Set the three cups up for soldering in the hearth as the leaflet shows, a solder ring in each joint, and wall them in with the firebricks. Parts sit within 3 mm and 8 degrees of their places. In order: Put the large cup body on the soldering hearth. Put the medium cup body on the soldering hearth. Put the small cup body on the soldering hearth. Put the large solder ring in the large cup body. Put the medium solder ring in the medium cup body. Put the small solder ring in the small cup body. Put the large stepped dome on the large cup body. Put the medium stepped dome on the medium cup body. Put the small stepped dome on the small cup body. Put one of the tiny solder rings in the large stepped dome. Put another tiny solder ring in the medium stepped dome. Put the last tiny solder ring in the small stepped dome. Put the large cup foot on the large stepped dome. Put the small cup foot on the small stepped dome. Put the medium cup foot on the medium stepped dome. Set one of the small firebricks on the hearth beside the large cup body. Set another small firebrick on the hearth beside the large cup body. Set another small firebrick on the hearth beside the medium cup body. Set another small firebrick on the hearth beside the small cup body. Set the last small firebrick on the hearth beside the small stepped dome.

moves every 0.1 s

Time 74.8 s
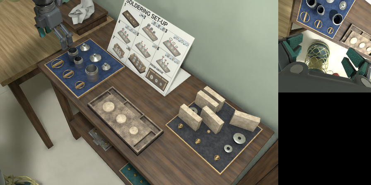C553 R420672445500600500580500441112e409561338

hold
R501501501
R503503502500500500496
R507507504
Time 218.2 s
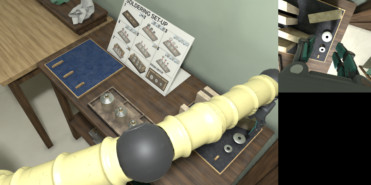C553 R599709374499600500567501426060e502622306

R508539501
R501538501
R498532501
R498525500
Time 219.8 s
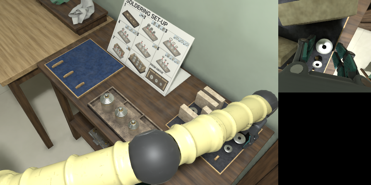C553 R601732373500600500568500426060e507633309

R499504501
R499503501
R499503500
R499503500
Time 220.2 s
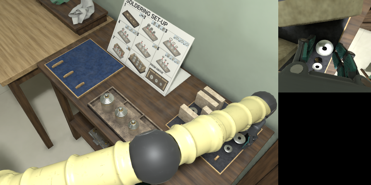C553 R601734373500600500568500426060e508634310

hold
hold
hold
R500499500500500500494
R500499500
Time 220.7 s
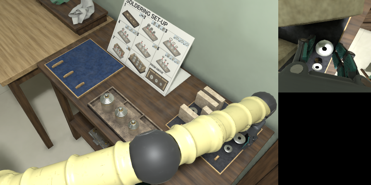C553 R601734373500600500568500426059e508635310

hold
hold
R499499500500500500496
hold
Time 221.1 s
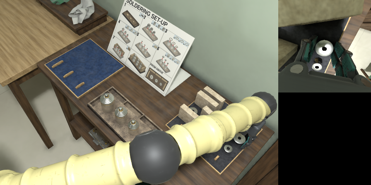C553 R601734373500600500568500426050e508635310

R499499500500500499492
hold
R499498501500500500500
R499499501
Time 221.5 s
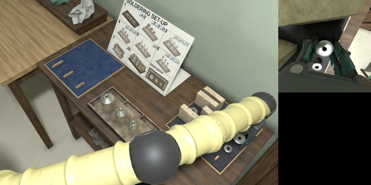C553 R601734373500600500567500426044e508634310

hold
hold
R499496500
R498494500
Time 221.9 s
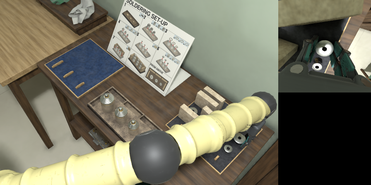C553 R601734373500600500567500426044e508634310

R498491500
R499487500
R499480501
R498474502
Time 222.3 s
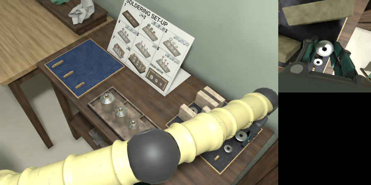C553 R601727373500600500568500426044e507632309

R498467501
R498462500
R495458502e493484495
R488459503
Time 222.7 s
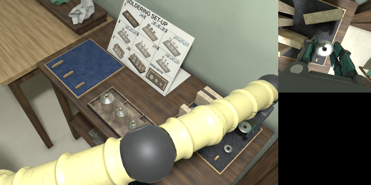C553 R600713374500600501567500426044e504625307

R477466506
R466475510
R460487512
R457496512e487477489
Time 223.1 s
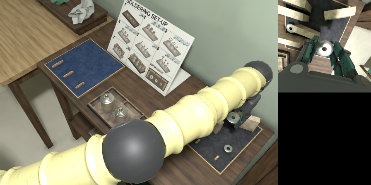C553 R584702378501600500568500426044e497612303

R458501512
R458500512
R459499513
R459499512e488484497
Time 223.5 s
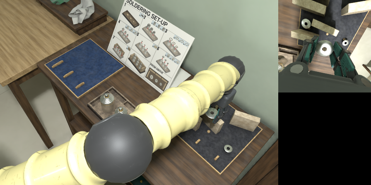C553 R568703383501600500568500426044e491603300

R458499512
R458498513
R456498513e487484500
R456498512
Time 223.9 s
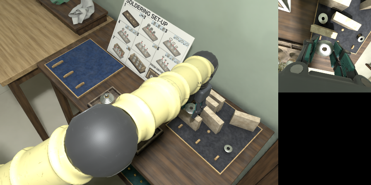C553 R547703389501600500568500426044e485595299

R458498511
R460499512e487487503
R459498512
R458498511
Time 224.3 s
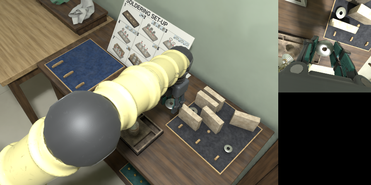C553 R531703393501600500568500426044e478588301

R457499511e486487506
R457499512
R459499512
R460499512e487489509
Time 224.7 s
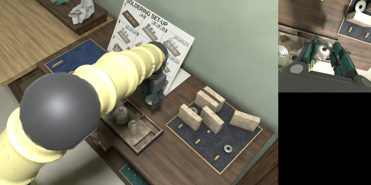C553 R510703399501600500567500426044e471582304

R458499513
R456498514
R457498514e484490512
R458499513
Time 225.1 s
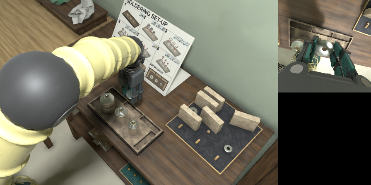C553 R491702405501600500568500426044e463576310

R458500512
R458499513e483491513
R462500512
R467502508
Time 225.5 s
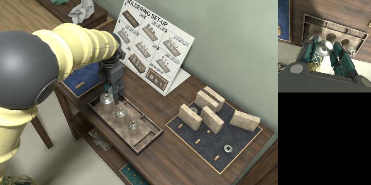C553 R473703410501600500568500426044e455572316

R476505506
R483507504
R490507503
R495504502
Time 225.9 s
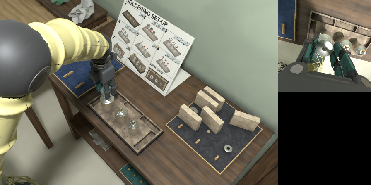C553 R467706412500600500568500426044e451571320

R498502501
R499502500e504503500
R500502500
R500502500
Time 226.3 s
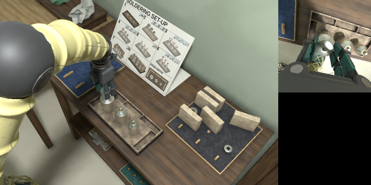C553 R467707412500600500567500426044e452572321

hold
hold
hold
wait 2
R500500500
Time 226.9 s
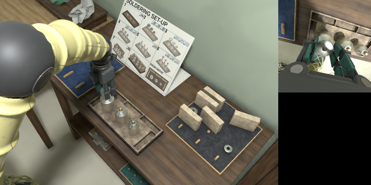C553 R467707412500600500568500426044e452572321

R500502500
R500502500
R500502499
hold
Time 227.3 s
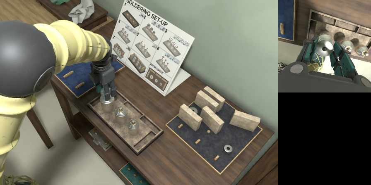C553 R467708412500600500567500426044e453572321

hold
R500499501
hold
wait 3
R499501500
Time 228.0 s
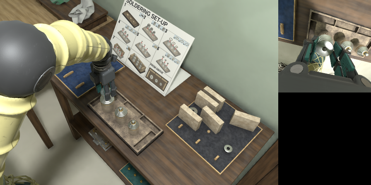C553 R467708412500600500568500426044e453572321

hold
R500502500
R500502500
R500502500
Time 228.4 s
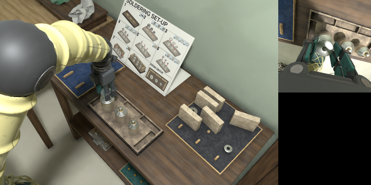C553 R467709412500600500567500426044e453572322

R500501501
R500501500
hold
hold
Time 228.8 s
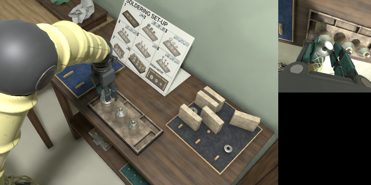C553 R467710412500600500568500426044e453573323

hold
R499500500500500500514
hold
hold
hold
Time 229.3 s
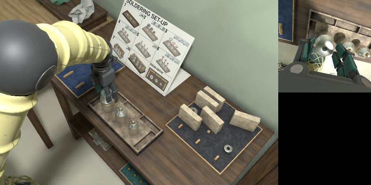C553 R467710412500600500568500426058e453572323

hold
hold
R500496500
R500492500
R503486499
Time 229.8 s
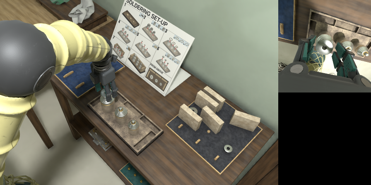C553 R467708412500600500568500426058e452572322

R508483497
R518486492
R529492489e514505482
R537497486
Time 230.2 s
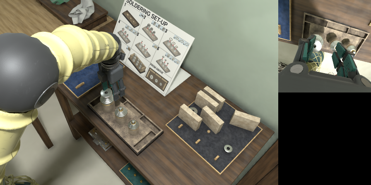C553 R475702409500600500568500426058e455572314

R541501484
R540500484e518510484
R540499484
R540500483
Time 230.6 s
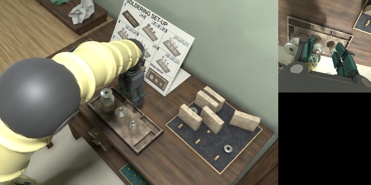C553 R495702401499600501568501426058e464577307

R538500482e515510485
R538498484
R538497485500500499494
R540499483e515512487
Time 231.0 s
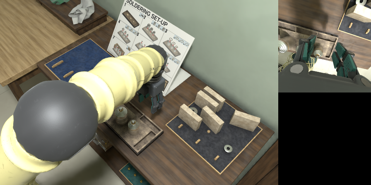C553 R513702393500600501568501426054e470581300

R541501482
R542501482
R540499484e514513490
R539498484
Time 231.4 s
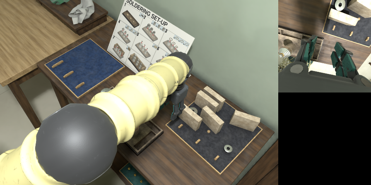C553 R531702385500600501568501426052e477587294

R539499483
R540500483e514514492
R541500483
R541500482
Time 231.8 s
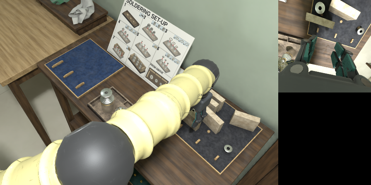C553 R550702378500600501568501426052e483593290

R540501482499500500492e513516495
R539501483
R540500484500500499500
R540500484
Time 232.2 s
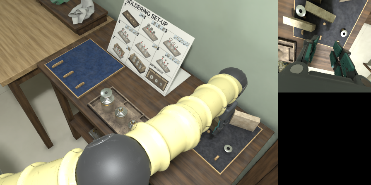C553 R568702370499600500568501426044e490601289

R539500484e513518500
R538503484
R535509485
R526521489
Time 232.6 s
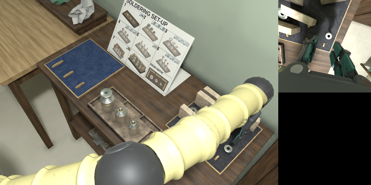C553 R584706363499600500568501426044e496609290

R516533493e513520503
R507538496
R501538499
R498531501
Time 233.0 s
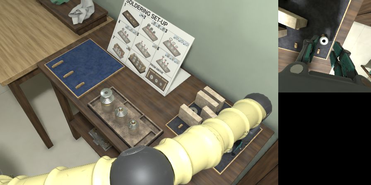C553 R588722361499600500568500426044e501617292

R498524502
R499515502e505509501
R500510501
R500506500
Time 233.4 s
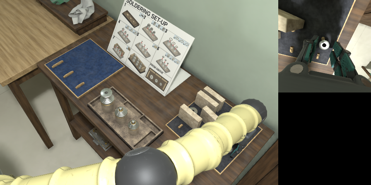C553 R588729362500600500568500426044e503621293

R498504500
hold
hold
hold
hold
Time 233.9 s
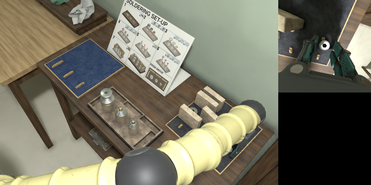C553 R587730362500600500568500426044e503621293

R500502501
R500504501
R500505501
R499504501
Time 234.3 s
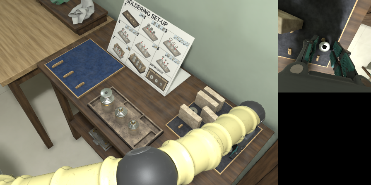C553 R588732362500600500568500426044e503622293

R499503500
R499503500
R499503500
R499502501
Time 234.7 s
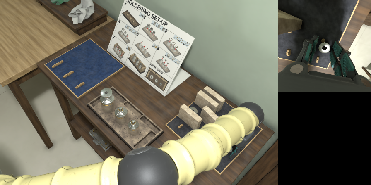C553 R587734362500600500568500426044e504623294

R499501501
hold
hold
R500499500500500500494
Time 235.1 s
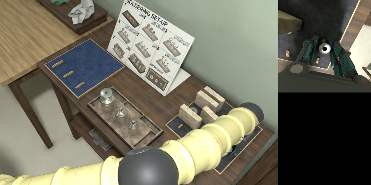C553 R587734362500600500568500426044e504623294

hold
R499499499
hold
hold
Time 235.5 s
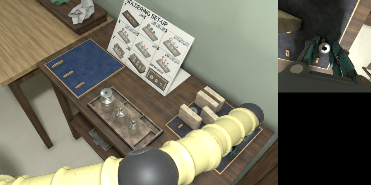C553 R587734362500600500568500426038e504623294

R500499501500500500496
hold
R499499500
R499499500500500500491
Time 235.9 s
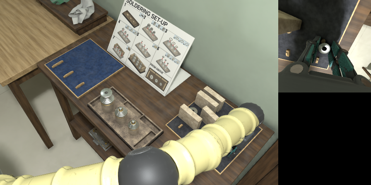C553 R587734362500600500568500426031e504623294

hold
hold
R499499500
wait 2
R499497500
R500494501
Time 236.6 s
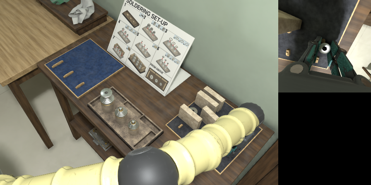C553 R587734362500600500568500426028e504623294

R500490501
R499487501
R499480501
R499473500
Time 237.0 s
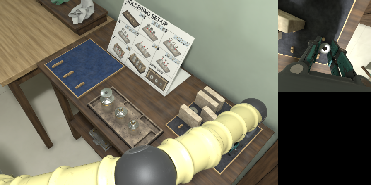C553 R588728362500600500568500426028e502620293

R499465500e493487494
R498459501
R494457502
R489458503e488481494
